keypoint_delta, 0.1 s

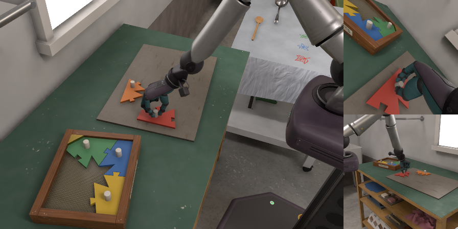R -22 753 794, 0 100 0, -100 0 -3, 12, tips 14 31 124, 23 55 126, 6 61 124, -10 42 59, -22 40 54. Base. Camera 1610, 3 69 72, 100 -5 0

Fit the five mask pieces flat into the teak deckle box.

R500497500487500499512500500t500505499i499497499m500499500r500500500l500500499 B500500500
